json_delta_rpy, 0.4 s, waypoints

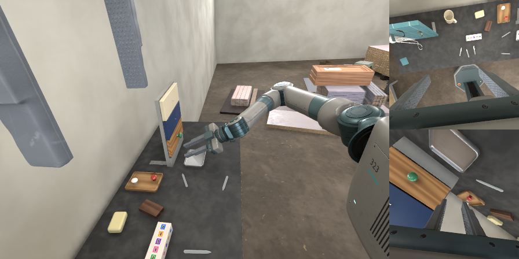R 650 -388 125, 87 -1 -49, -22 88 -41, 40. L 561 199 625, 0 0 -100, 0 -100 0, 128. Base. Camera 448 355 691, 18 -84 -51, -98 -16 -8

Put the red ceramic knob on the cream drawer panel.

{"right": {"position": {"x": 78.1, "y": 108.4, "z": -1.1}, "rotation": {"roll": 3.4, "pitch": 31.0, "yaw": -2.2}}, "left": {"position": {"x": -0.2, "y": 0.0, "z": 0.1}, "rotation": {"roll": -0.1, "pitch": 0.0, "yaw": 0.0}}}
